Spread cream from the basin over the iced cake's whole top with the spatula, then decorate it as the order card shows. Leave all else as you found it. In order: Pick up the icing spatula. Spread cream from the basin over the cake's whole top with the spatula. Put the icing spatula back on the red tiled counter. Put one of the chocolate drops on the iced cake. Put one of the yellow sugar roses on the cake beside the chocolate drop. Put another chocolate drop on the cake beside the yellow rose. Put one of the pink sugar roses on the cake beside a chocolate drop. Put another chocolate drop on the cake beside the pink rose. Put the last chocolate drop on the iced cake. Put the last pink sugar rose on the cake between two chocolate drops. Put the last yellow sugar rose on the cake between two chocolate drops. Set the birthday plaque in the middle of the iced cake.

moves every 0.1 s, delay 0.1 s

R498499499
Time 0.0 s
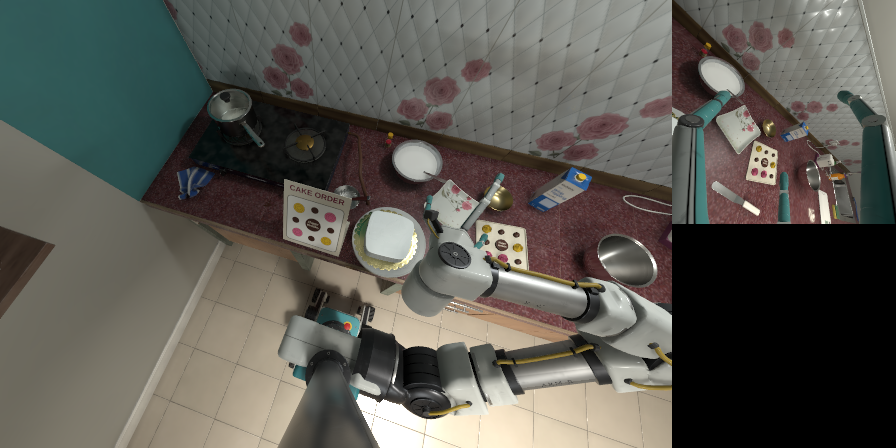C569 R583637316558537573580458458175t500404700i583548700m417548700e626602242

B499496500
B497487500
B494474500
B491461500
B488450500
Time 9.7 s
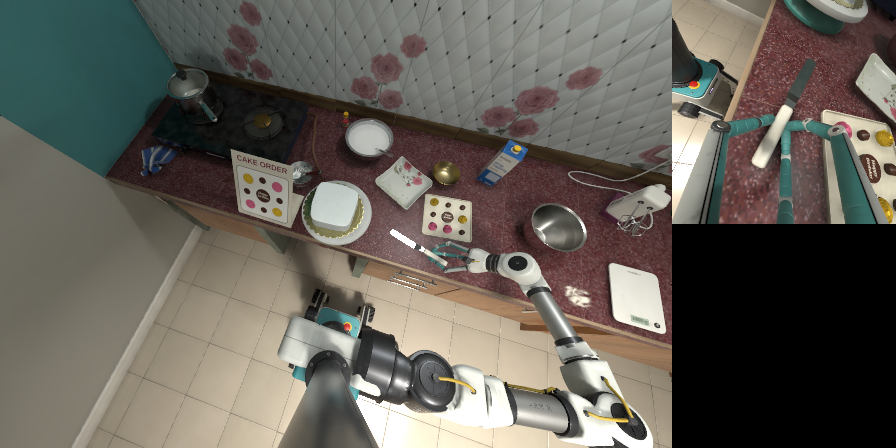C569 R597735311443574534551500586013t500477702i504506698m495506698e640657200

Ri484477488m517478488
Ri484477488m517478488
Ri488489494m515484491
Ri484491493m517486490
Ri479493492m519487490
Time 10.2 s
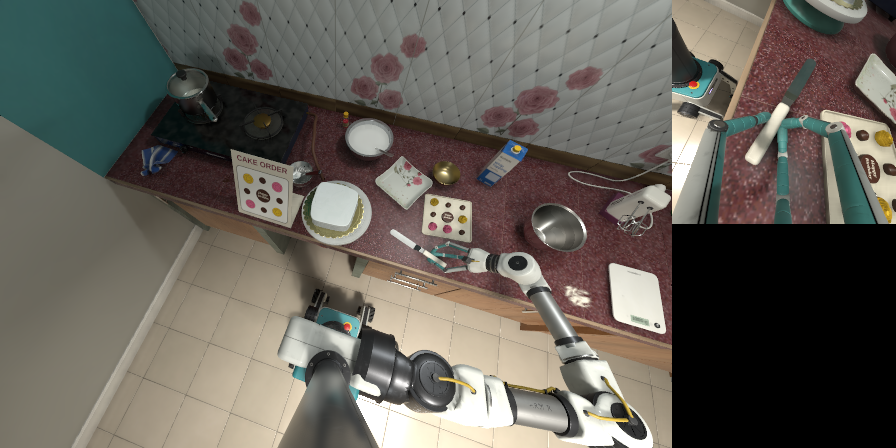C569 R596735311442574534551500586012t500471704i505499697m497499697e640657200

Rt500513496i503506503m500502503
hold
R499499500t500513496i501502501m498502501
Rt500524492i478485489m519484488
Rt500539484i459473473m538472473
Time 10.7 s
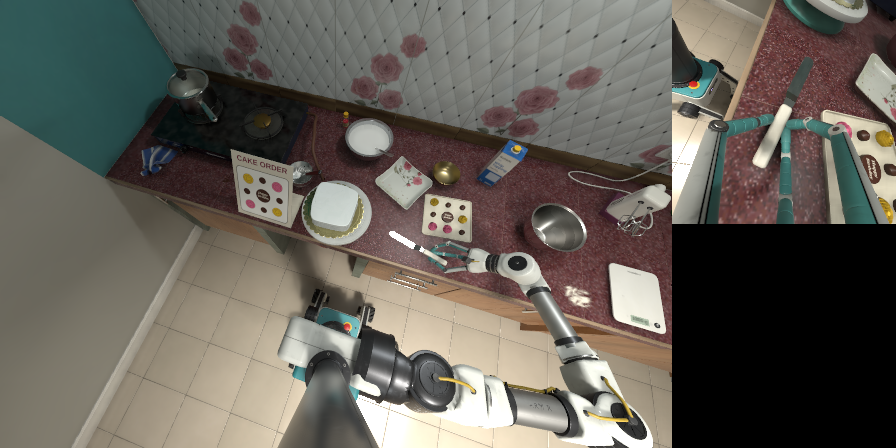C569 R596736311442574534551500586014t500477701i507507700m496507700e640657200

Rt500550477i449467461m550465460
Rt500549477m549466461
Rt500549477i452469464m547469464
R499492499
R499482499
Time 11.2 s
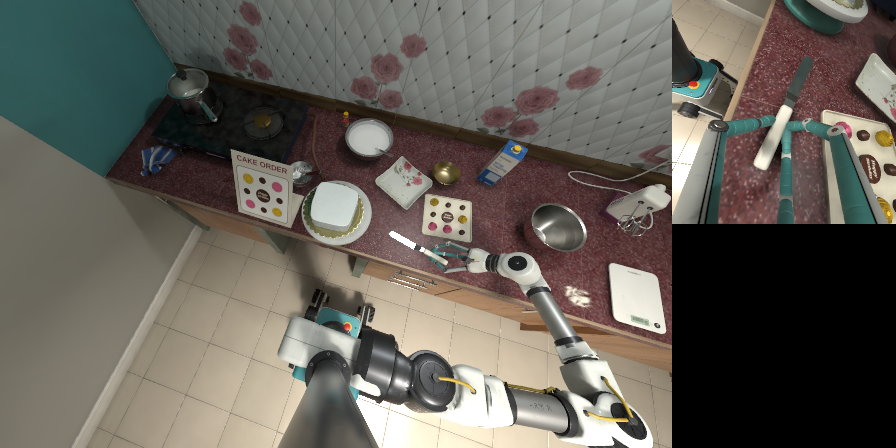C569 R596736311443574534551500586011t500480700i504507698m497507698e640657200

R496466501500501499500
R490449504499503498500
R482436510498506497500
R473429515497510497500
R463430522496515496500
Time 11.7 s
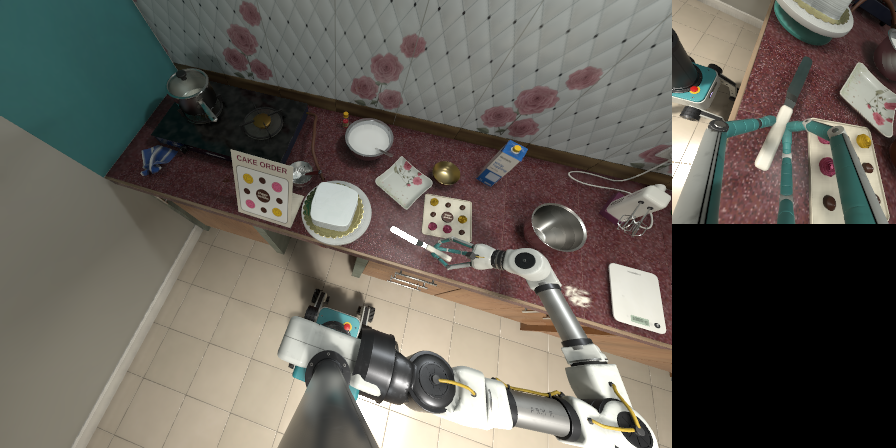C569 R593719313446576536555500584011t500480700i504507698m497507698e640654199

R454436529495520496500
R446444537495524495500e507491553
R440453543495528496500e505486570
R437461548495529496500e500479586
R435467551495528497500
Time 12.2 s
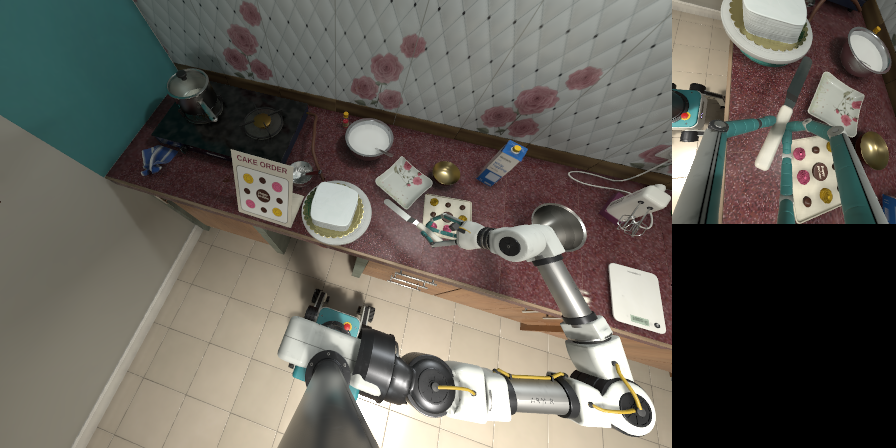C569 R575696328463582544577501563011t500480700i504507698m497507698e642650223

R436472554496526497500
R436475556496523497500
R437478558496520498500e459468599
R437481560496518498500e451468592
R438484561496516498500e443471585
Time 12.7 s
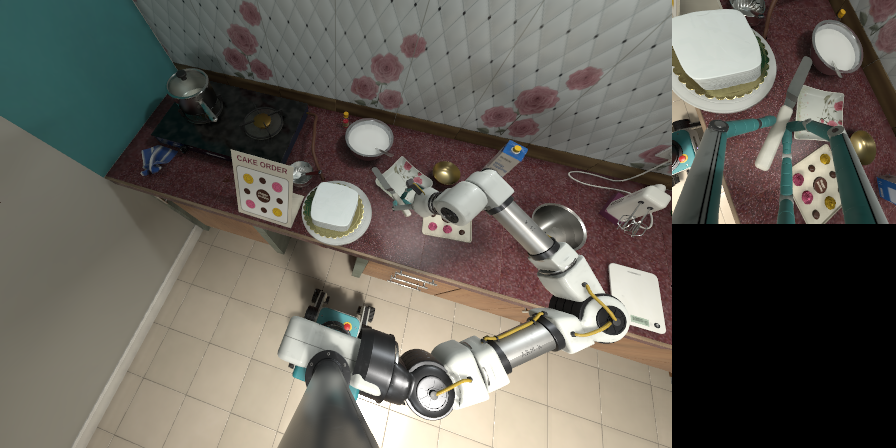C569 R552686351482586547594501535011t500480700i504507698m497507698e630637265

R439485561496515498500e436474578
R443489562495515499500e432480570
R451496565495516499500e431486561
R464506565495517499500
R478515563495517499500
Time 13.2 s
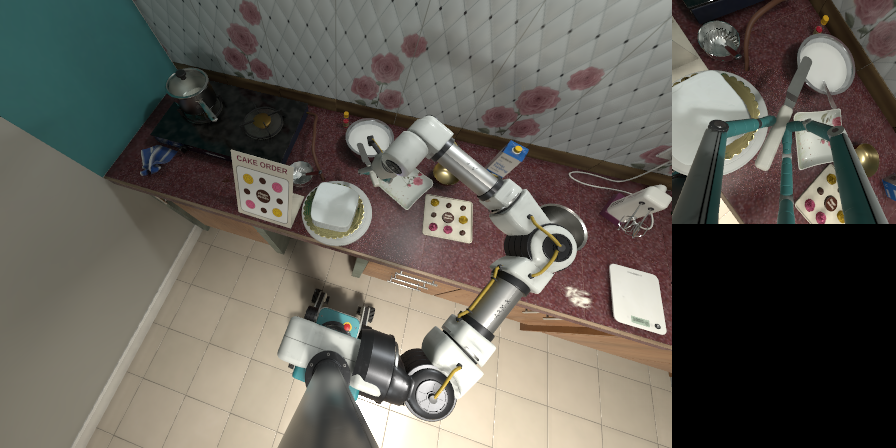C569 R530683376493590542599501513011t500480700i504507698m497507698e602629294

R490520553495515499500
R498519541497512500500
R501513527499508500500
R502507513500504500500
R501503505
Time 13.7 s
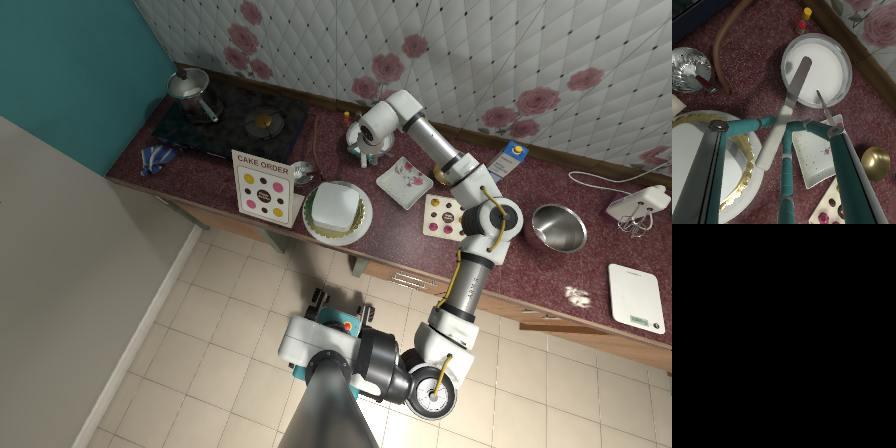C569 R528690394501593537600501495011t500480700i504507699m497507698e588632303

hold
hold
hold
R497509508499500499500
R495519517497501499500
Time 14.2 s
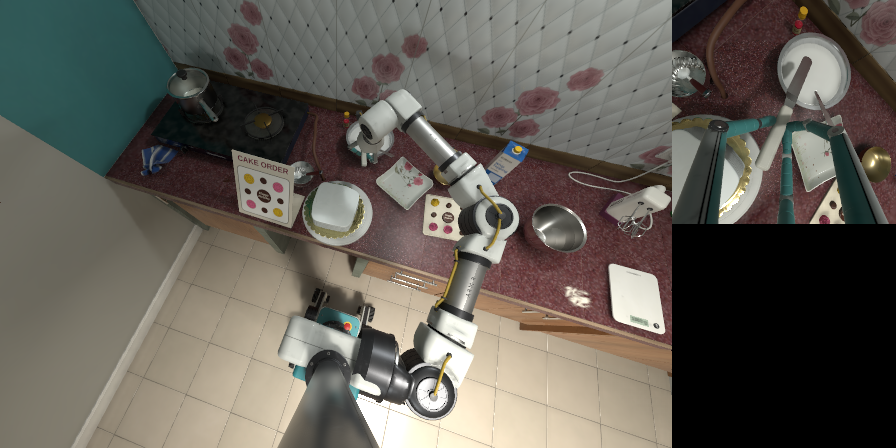C569 R528691396502593537600500494011t500480700i504507698m497507698e588632304

R493530526495501499500
R491534529495501499500
R492532527495500498500
R493525522
R495507509
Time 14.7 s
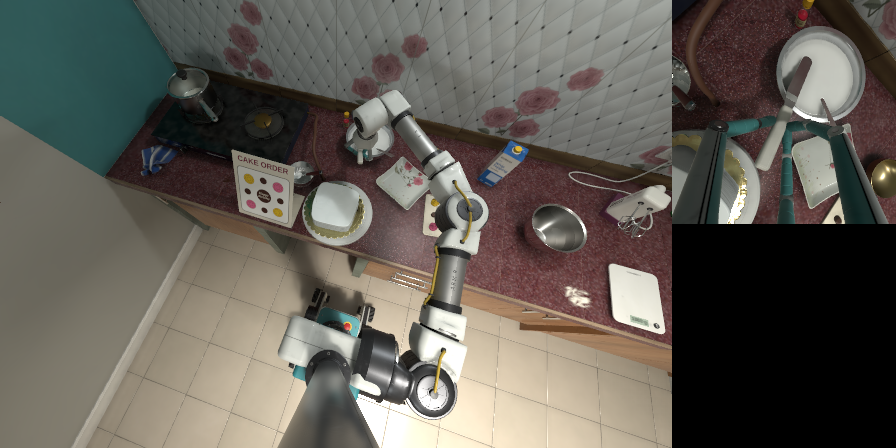C569 R526704406503595530600498494011t500480700i504507698m497507698e574639310

R497488495
R498473484
R498465476502500500500
R497463464504497500500
R497464450506492500500
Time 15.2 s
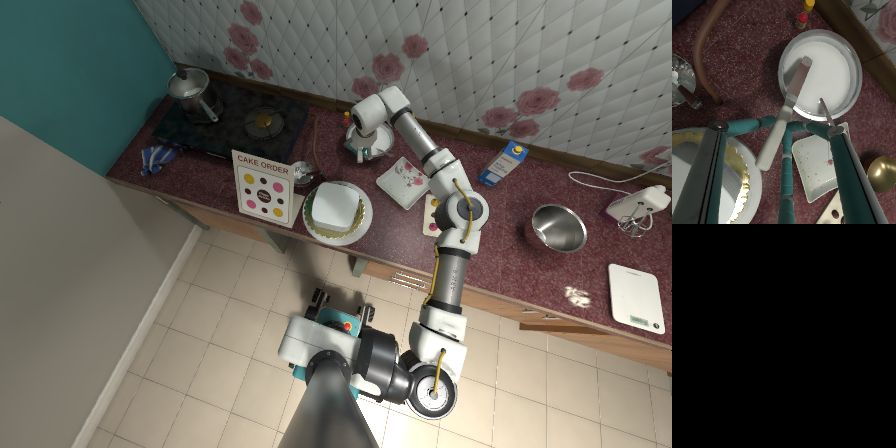C569 R526696400504595532600498494011t500480699i504507699m497507698e579634308

R501466436508486500500
R506471426508481501500
R515480423506475501500
R523488425504470501500
R529495432502466500500
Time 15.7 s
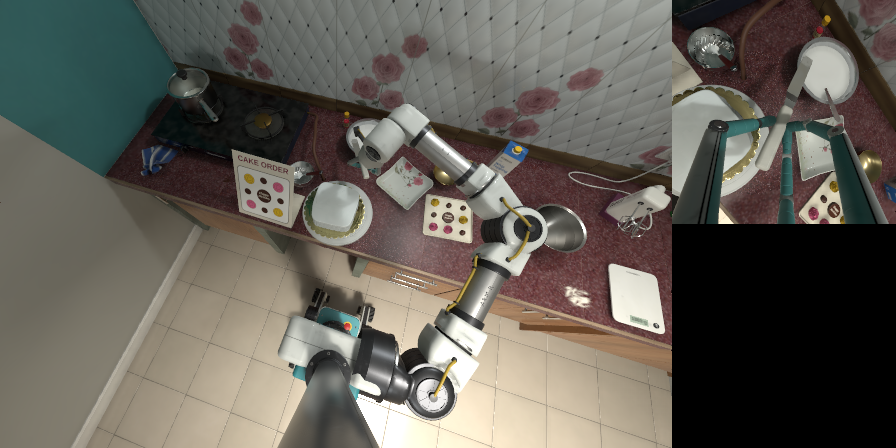C569 R529685374493591541598498522011t500480699i504507698m497507698e606630293

R532500439500464500500
R531504447499463500500
R529505453499463500500
R525505458499462500500
R521505462499463500500
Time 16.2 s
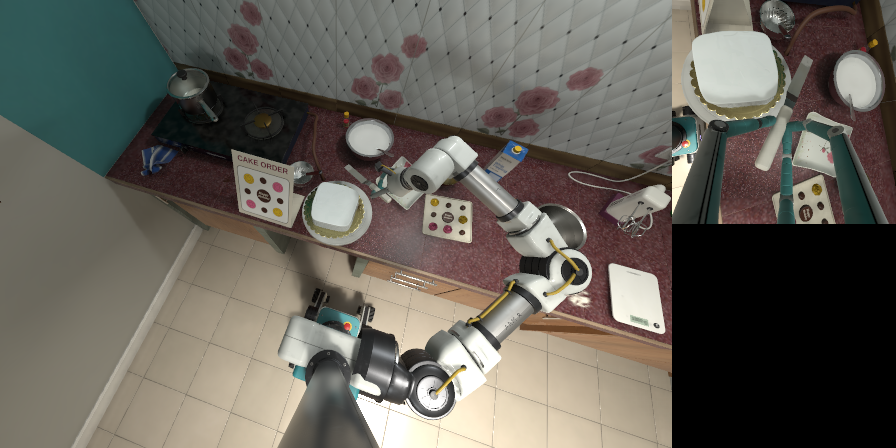C569 R539686352473590533574497567011t500480699i504507699m497507698e626640273

R517504467499463500500e520519472
R512505472499465500500
R507503478500470500500
R504505488500477500500
R510516516500485500500
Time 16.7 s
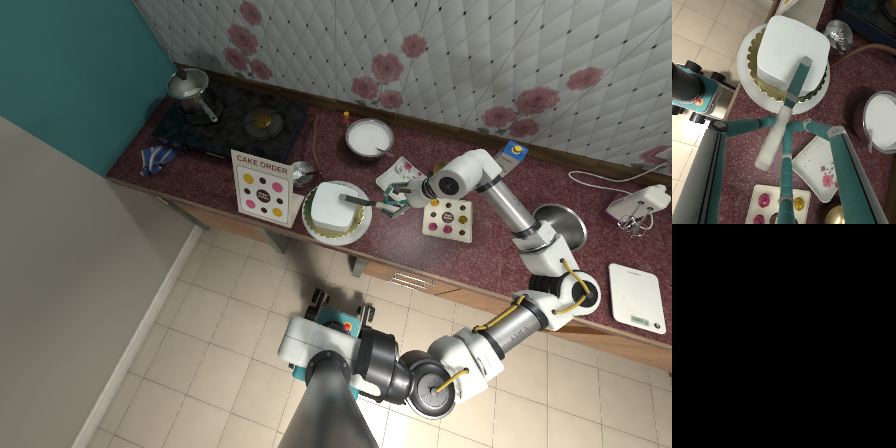C569 R544688340461590518537497593011t500480699i504507699m497507698e631646266

R519530543
R521533553
R517526544
R506513517
R496505489e505501492
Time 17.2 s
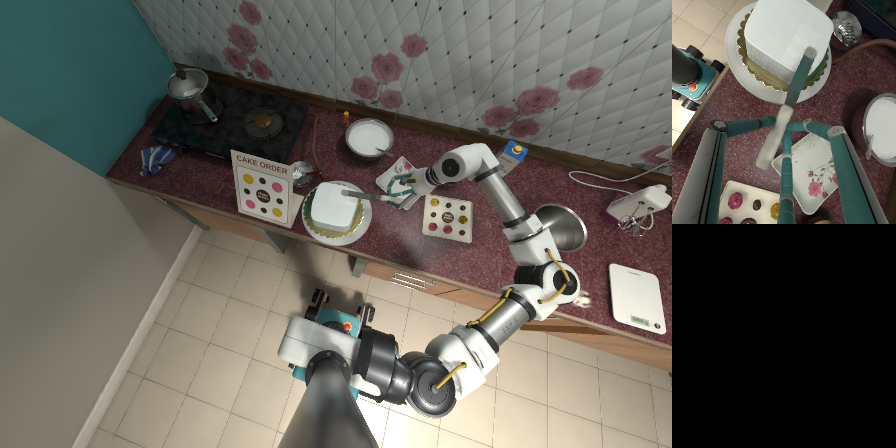C569 R550698355460590514531499595011t500480699i504507698m498507698e627652272

R486501459e514498477
R480500437
R476499424m547467464
R475499423
R478499435
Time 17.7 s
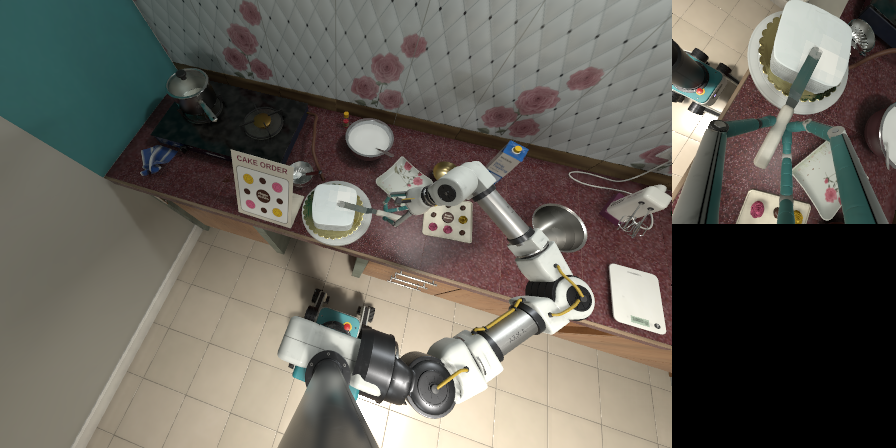C569 R544699332460590516532497595011t500480699i503508698m497507698e634652260

R483499452
R493499480e504498490
R502498508
R509491538
R513483555
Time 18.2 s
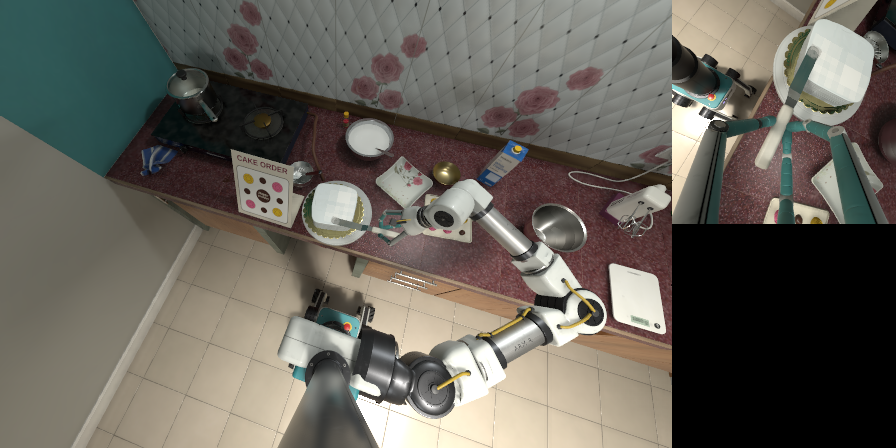C569 R541698326460590515531498595011t500480699i504507698m498507698e635651258

R509471548
R503463529500502499500
R498468516500509499500e495482508
R496479513501517499500
R493489518501526500500
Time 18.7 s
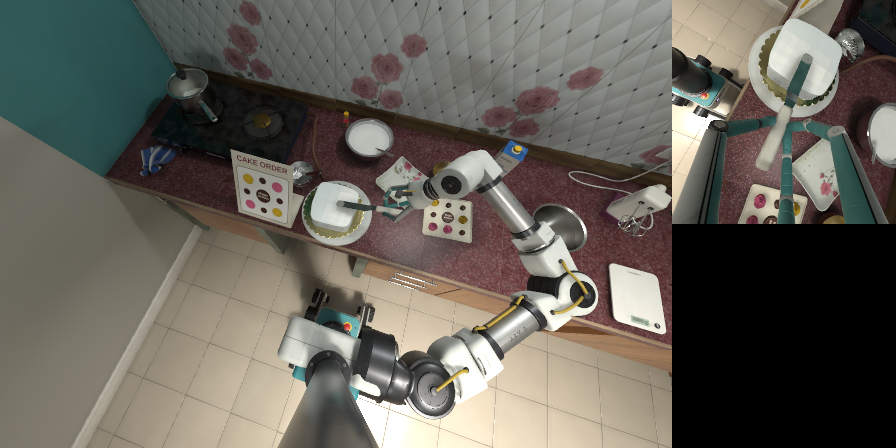C569 R544687340462591517538498592011t500480699i504507699m498507698e631646266

R489493523501531500500
R484494528500535500500
R479494532500536500500
R474494537501537500500
R470494541501537500500
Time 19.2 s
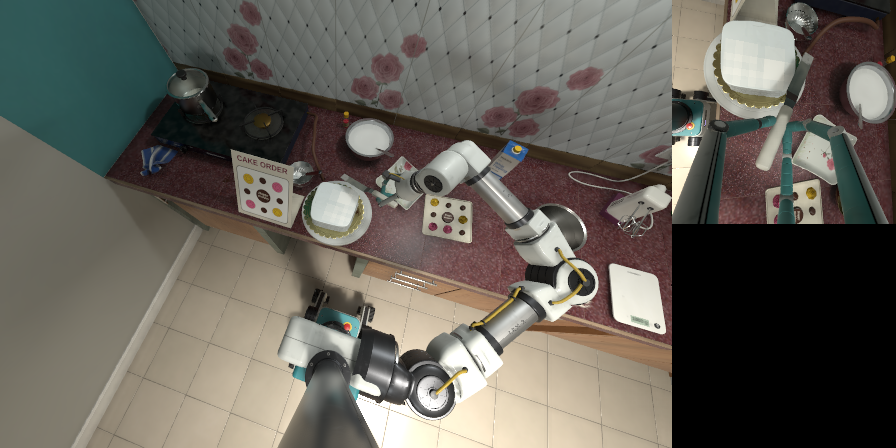C569 R538685353474591533576498565011t500480699i504507699m498507698e624639275

R467494546501537500500e458475543
R465495552500537500500e449473546
R467499560500536499500
R471503566499534499500
R480508566498530499500
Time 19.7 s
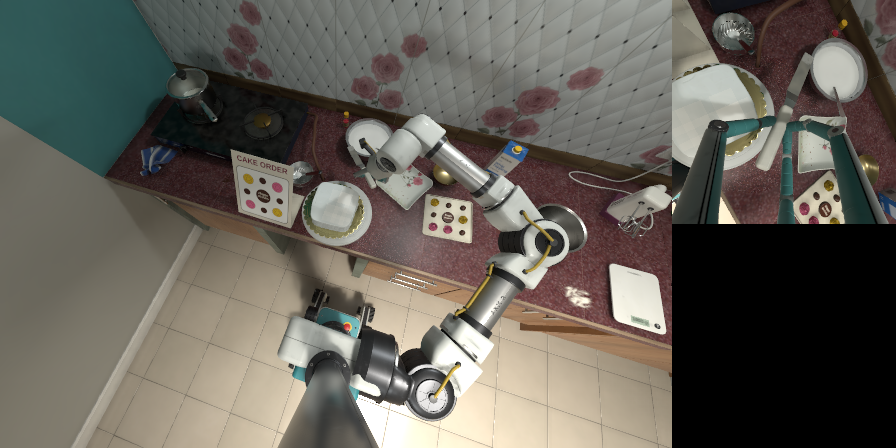C569 R527684375494591540598498520011t500480699i504507699m498507698e603628294

R490512562496525499500
R498512550497518500500
R501510537498512500500
R502506521499507500500
hold
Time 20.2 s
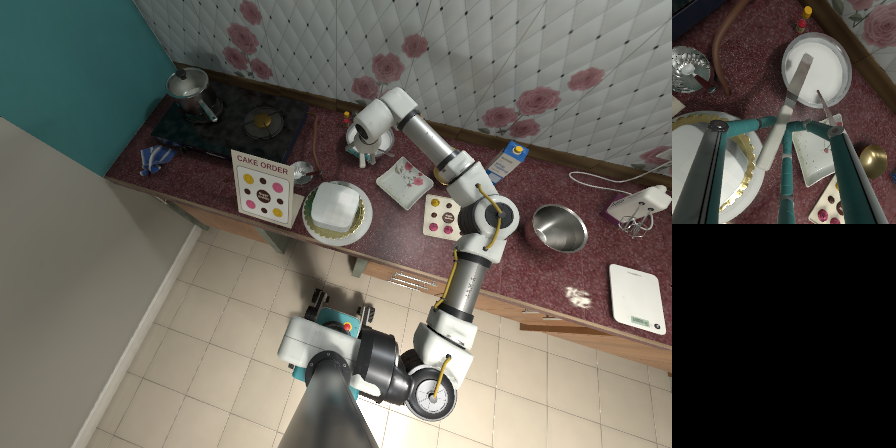C569 R527689394504593535600498494011t500480699i504507699m498507698e585630304

hold
hold
hold
R498510508499500500500
R497520517496500500500
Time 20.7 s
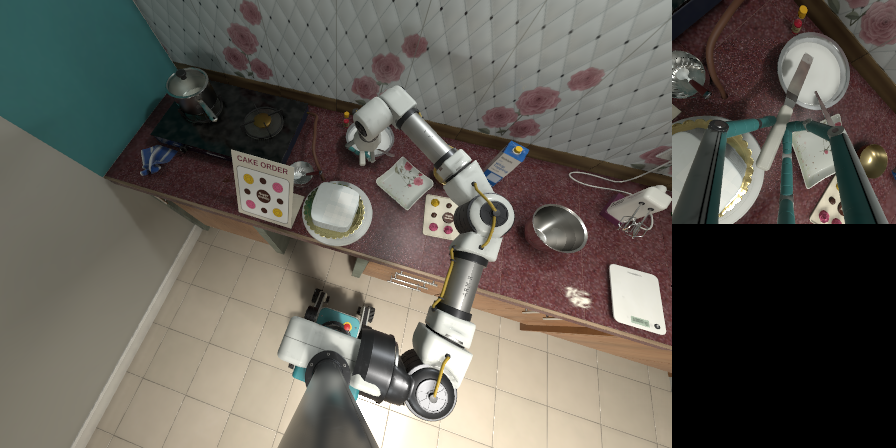C569 R527690396504593535600498493011t500480699i504507699m498507698e584630305

R496531525494501500500
R495536529493501500500
R496534527494501500500
R496527521495501500500
R497508508
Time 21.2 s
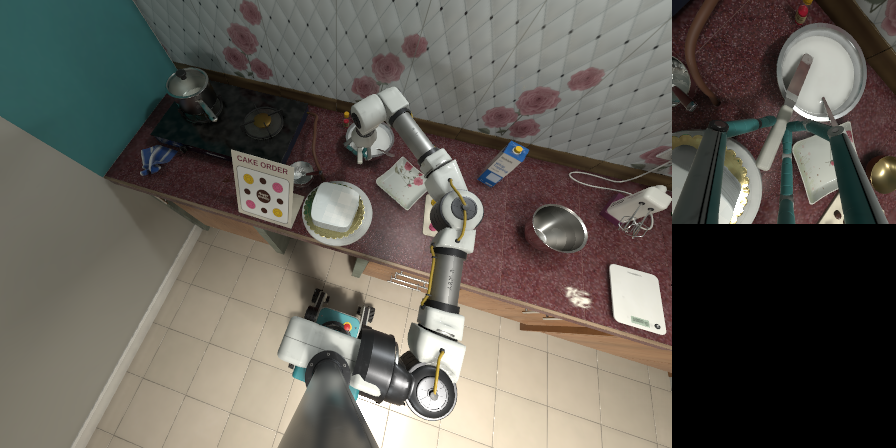C569 R526703405504596526600498492011t500480699i504507699m498507698e571638311

R497489495500500500500
R498473484502500500500
R498465476503499500500
R498463464504496500500
R497463451506492500500
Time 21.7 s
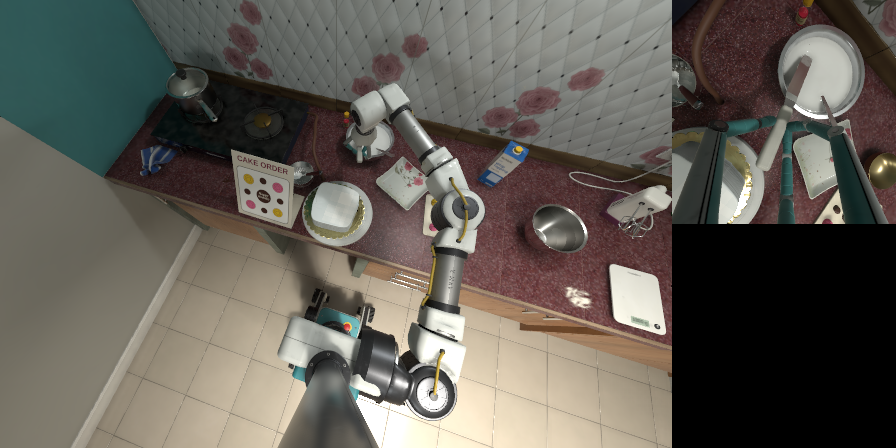C569 R525695400504596528600498493011t500480699i504507699m498507698e576634308

R501467436508486501500
R505471426508481501500
R515480423507475501500
R523488425504470501500
R529497431502466501500
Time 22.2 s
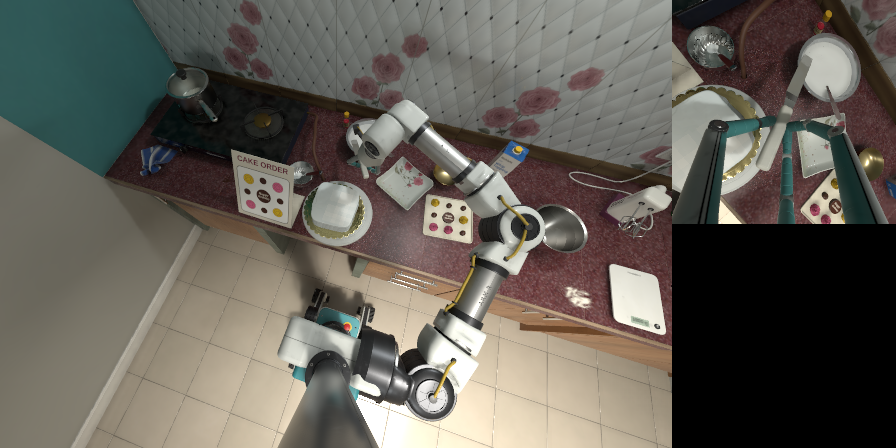C569 R528684373494592539598498520011t500480699i504507699m498507698e604629293

R532502438500464501500
R531505446500463500500
R529505452500463500500
R525506458500462500500e535524459
R522506463499463500500
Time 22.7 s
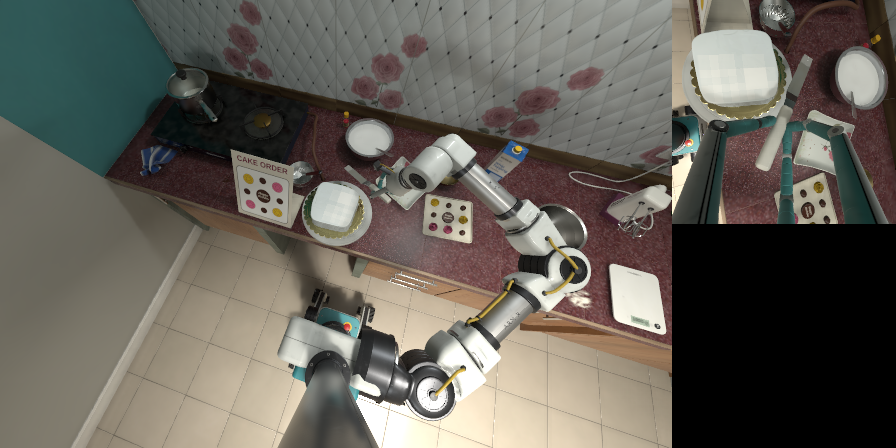C569 R539686351475591532576498566011t500480699i504507699m498507698e625639274

R517506467499464500500
R512505472500465500500
R506504477500470500500
R501505487500476500500
R489516513500485500500
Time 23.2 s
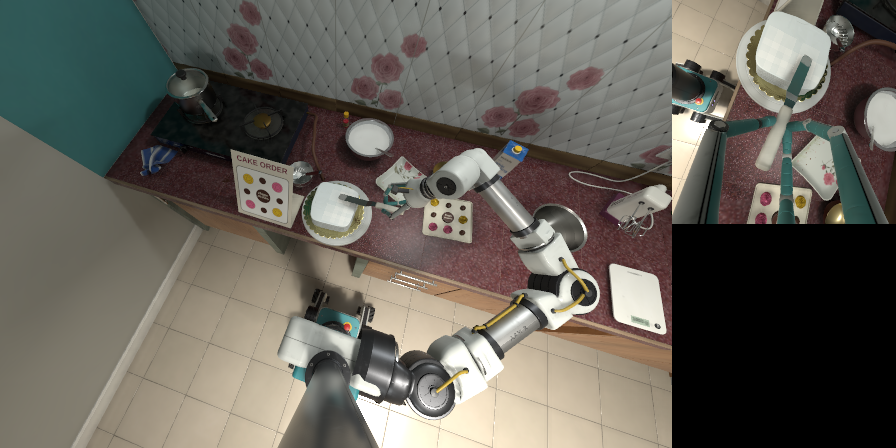C569 R544688340463591518539498592011t500480699i504507699m498507698e630646267

R477528540
R470530555
R469523556e467507544
R474513543e472502534
R481505529
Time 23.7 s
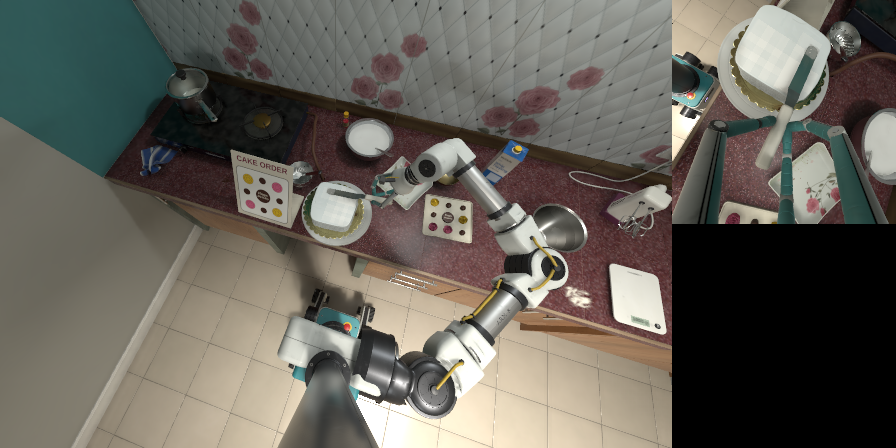C569 R534698357462591514532499595011t500480699i504507698m498507698e619650282

R491501510
R502500493500501500500
R513499473
R523499458
R531499443t500548477
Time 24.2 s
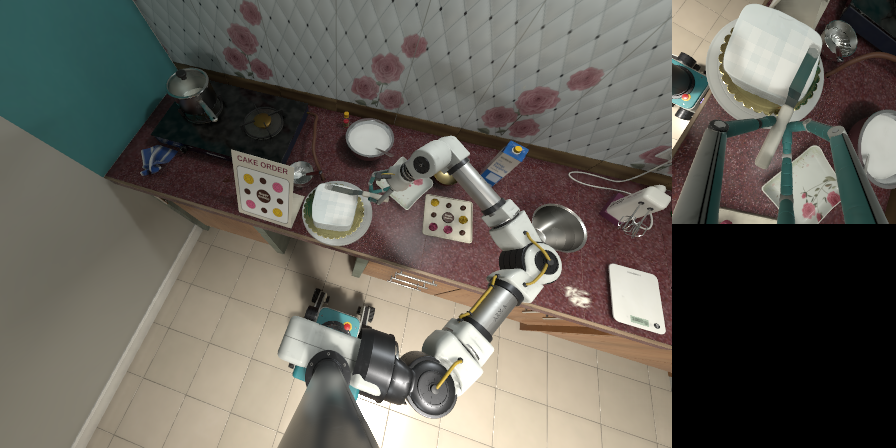C569 R536699354462591515533498594011t500480699i504507698m497507698e622651279

R533499442
R514499475
R489499518e489497517
R471499548499499499500
R465499556
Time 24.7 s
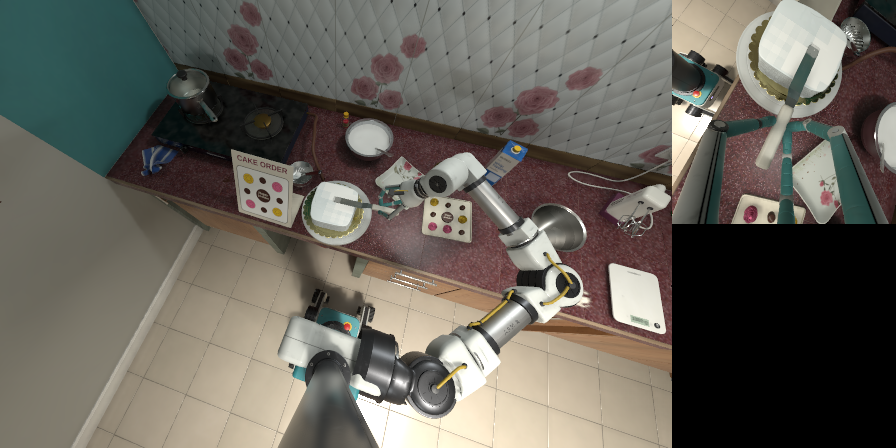C569 R539699349461591515533499594011t500481699i504508698m498508698e625651275

R471499544
R479498530
R491499511
R502499493
R514499473
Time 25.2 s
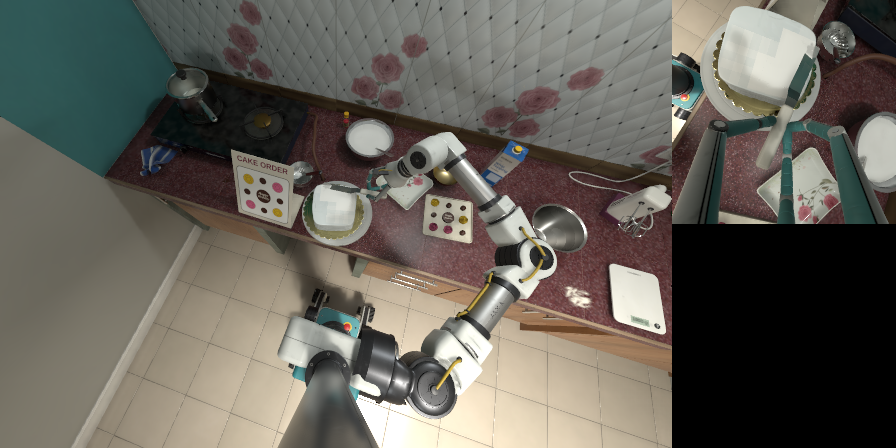C569 R533699359462591514532499595011t500481699i504508698m497508698e618650284

R523497457
R530491444
R532484439
R522473453
R510466474499501500500e511485480
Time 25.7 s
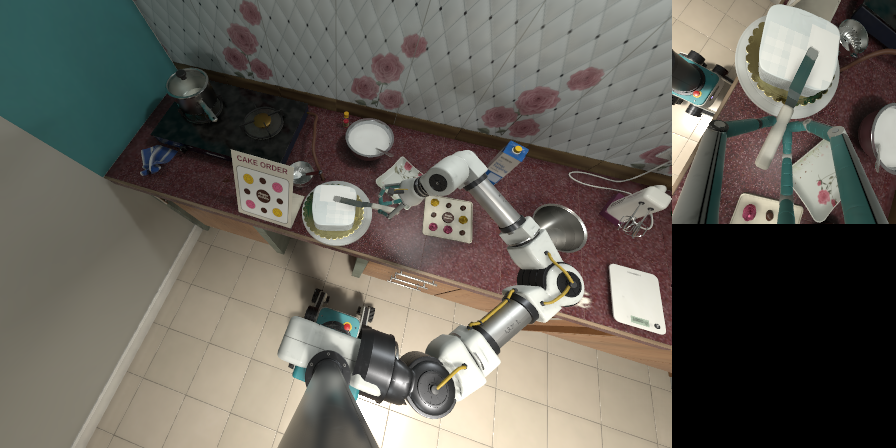C569 R543695341462591516533498594011t500481699i504508698m497508698e630650267

R499470496499508500500
R495480509499516499500
R492489517499525499500
R489492523499531499500
R484493529499534500500
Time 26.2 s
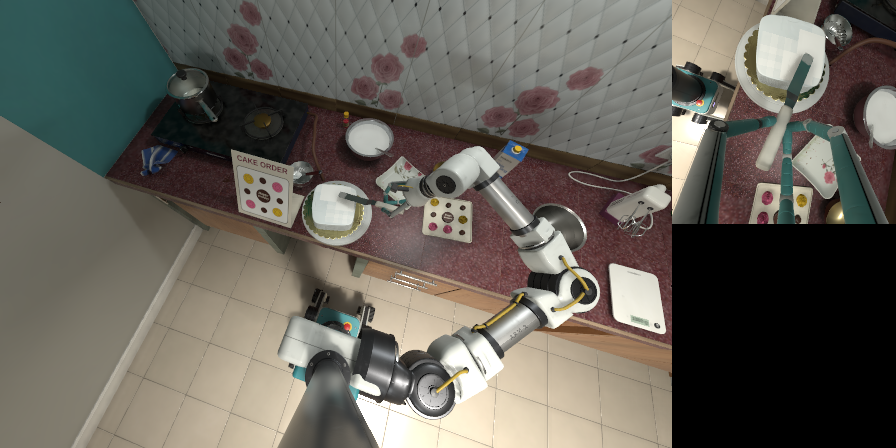C569 R543687344467592523554499584011t500481699i504508699m498508698e629643269

R479493533500536500500
R474494537500537500500
R470493541500537499500e465475538
R467493547500537499500e456474543
R465494552500537499500e447474546
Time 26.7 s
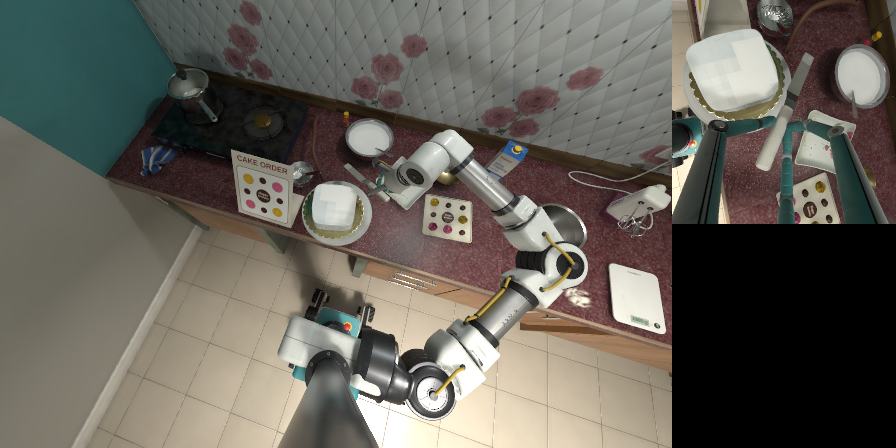C569 R534685360483592535588499547011t500481699i504508699m498508698e616634283

R467498560499536499500e440480547
R471502566499534499500
R481507567498530499500
R490512562497525499500
R498513550497518499500
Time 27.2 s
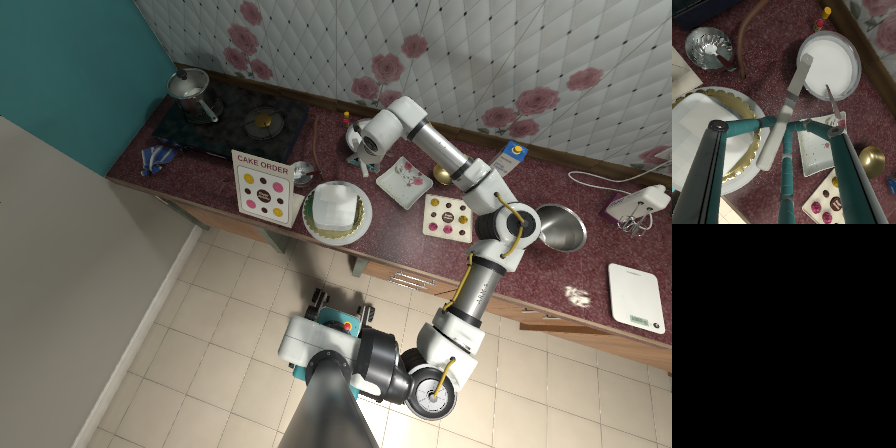C569 R526687386500594535600499503011t500481699i504508699m498508698e591629301

R501511537497512500500
R502506521
R501502509500503500500
hold
hold
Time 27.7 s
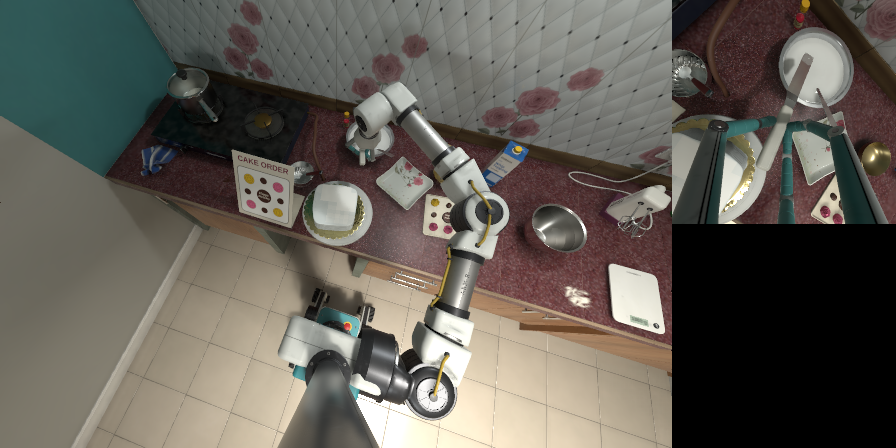C569 R527690395504595532600498492011t500481699i504508699m498508698e583630306

hold
hold
hold
hold
hold
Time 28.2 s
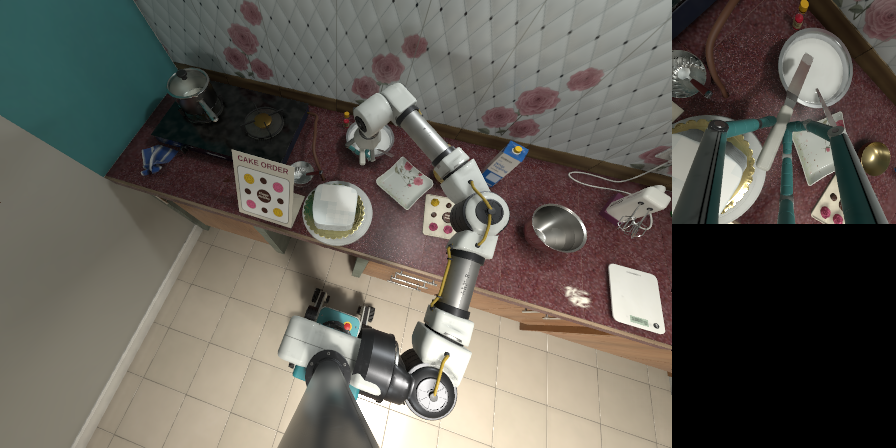C569 R527690395504595532600498492011t500481699i504508699m498508698e583630306

hold
hold
hold
hold
R498509508499500500500
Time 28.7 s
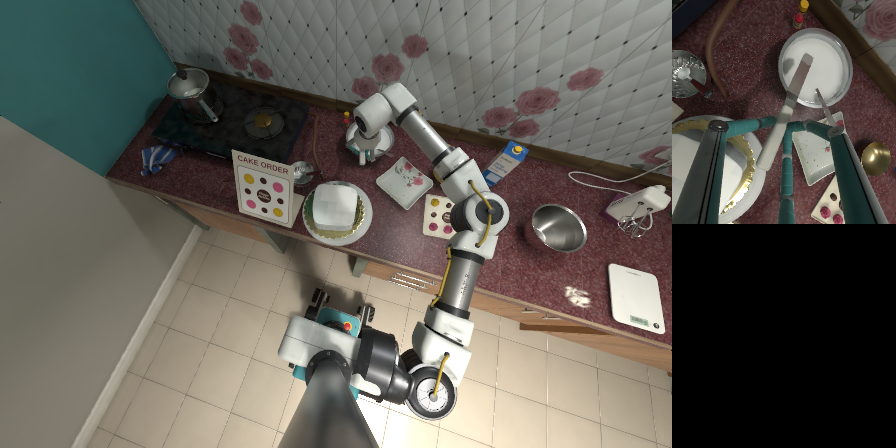C569 R527690395504595532600498492011t500481699i504508699m498508698e583630306

R497520516498500500500
R496531525496500500500
R495536529496500500500
R496534527496500500500
R496527521497500499500
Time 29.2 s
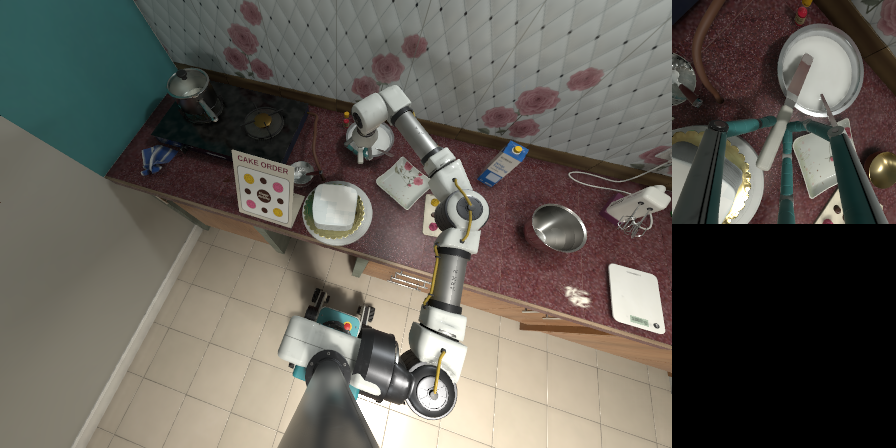C569 R526701404504596527600498492011t500481699i504508699m498508698e573637310

R497508508
R498488495
R498473484502500500500
R498465476503500500500
R497464463504496500500
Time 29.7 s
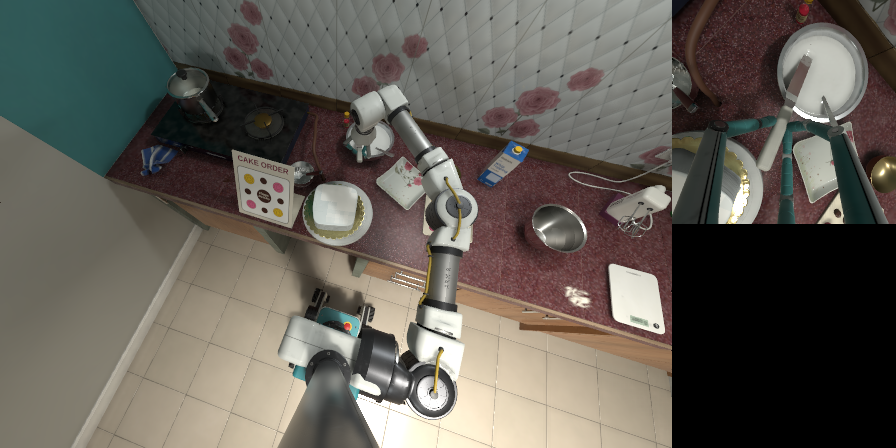C569 R525698403504596527600498492011t500481699i504508699m498508698e573636310

R498464450506492500500
R501466436507486500500
R506470426508481501500
R514479423507475501500
R523488425504470501500
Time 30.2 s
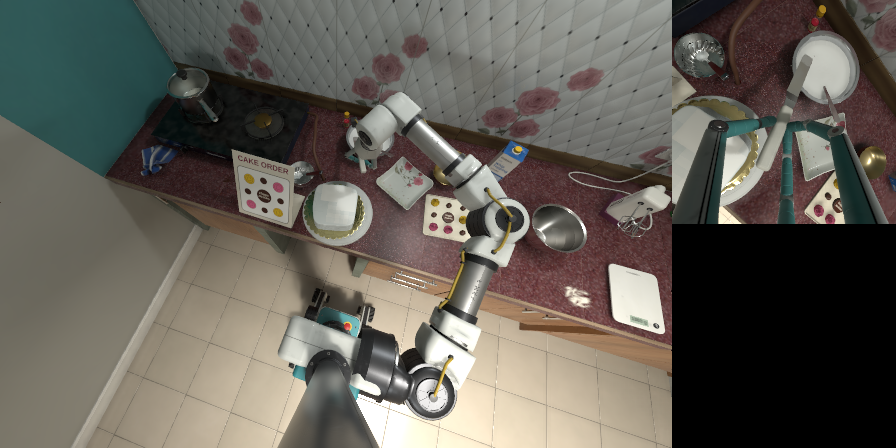C569 R527686380498593537599498512011t500481699i504508699m498508698e598629298

R529496431502466501500
R532501438500464500500
R531504446499463500500
R529505452499463500500
R525505458499462500500
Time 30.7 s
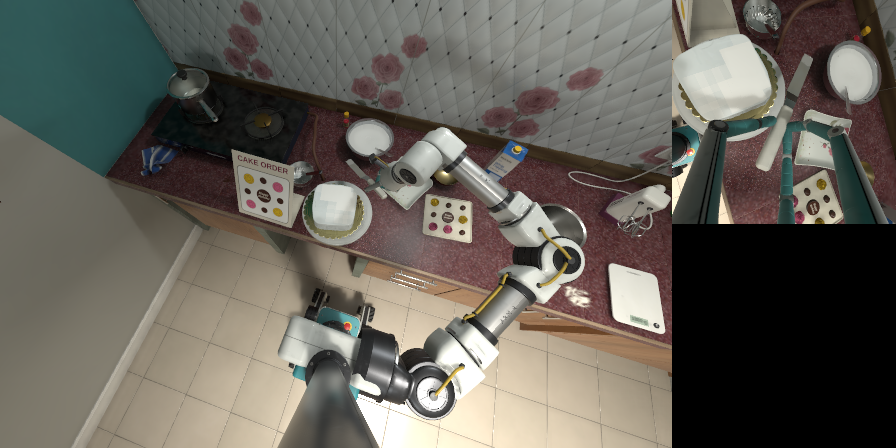C569 R538686355479592534582498557011t500481699i504508699m498508698e621637278

R521505462499463500500e528520465
R516505467499463500500
R512504472499465500500
R506503477499470500500
R500505480500477500500
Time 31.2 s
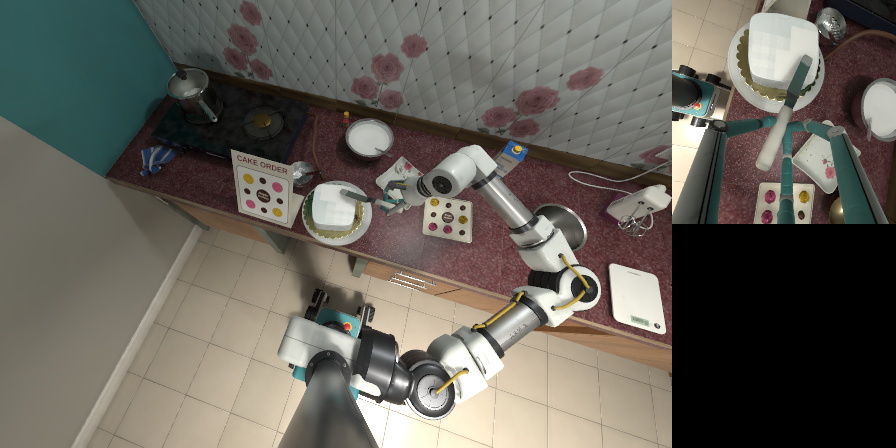C569 R543687341466592519545498589011t500481699i504508699m498508698e629644268

R480517474500485500500
R461530465
R448531460
R448524463e493504512
R457513472
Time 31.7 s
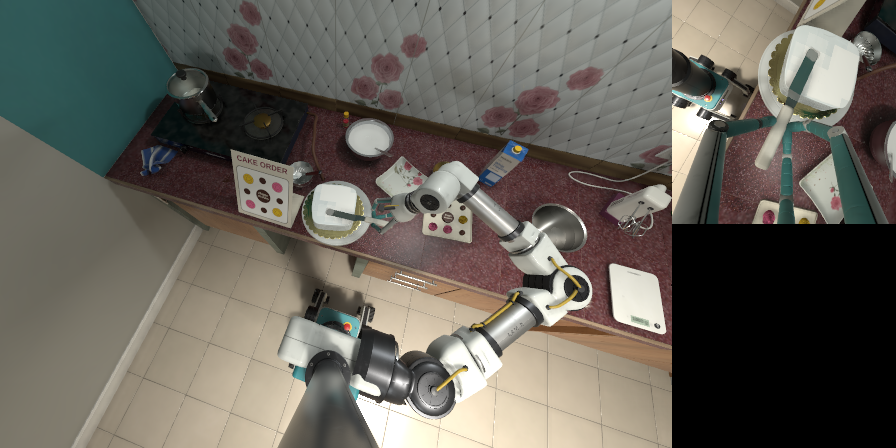C569 R530697328464592515533498594011t500481699i504508698m497508698e628648270

R468506482
R485501494
R502500505
R522499516
R538499525
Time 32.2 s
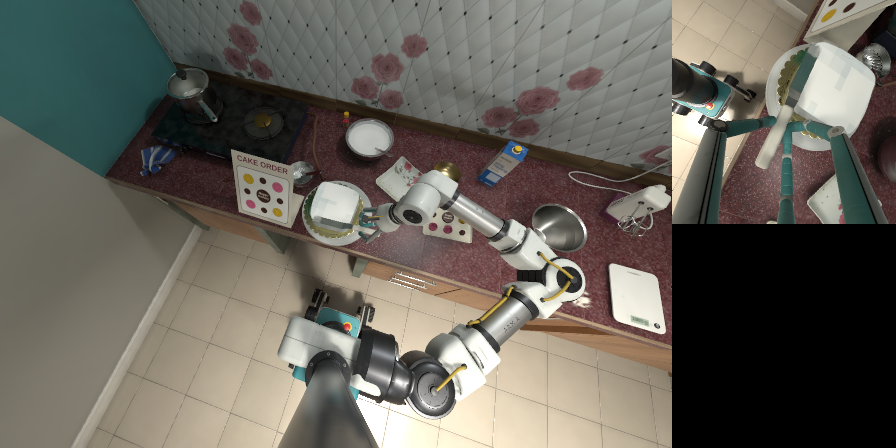C569 R526699326463592515533498595011t500481699i504508698m498508698e628648272

R553499532
R556499531
R524499510
R484499485e499496501
R454499469
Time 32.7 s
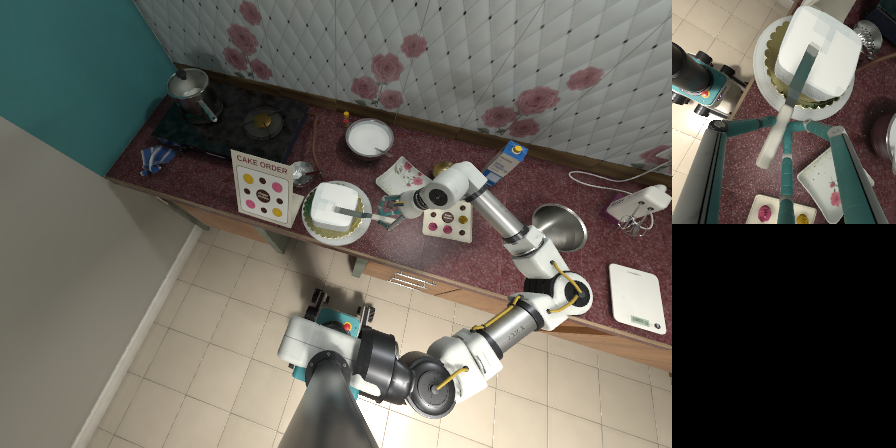C569 R538699333463592514532499595011t500481699i504508698m497508698e630650266

R446499466
R454499473
R467500482
R485499495
R502499505
